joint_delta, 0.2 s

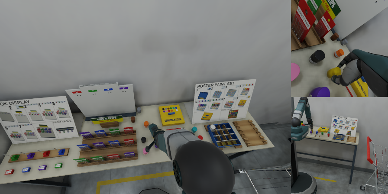R joints -91 46 113 -17 -16, 45 546 44, 16 4 -99, -23 97 0, 15, tips 15 26 124, 16 68 125, 7 43 72. Torso joints 729. Base. Head 83 52. Camera -51 248 825, 8 62 -78, 99 -12 0

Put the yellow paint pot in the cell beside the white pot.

R500483506511500486t501513497i501489497m500500497 B500500500
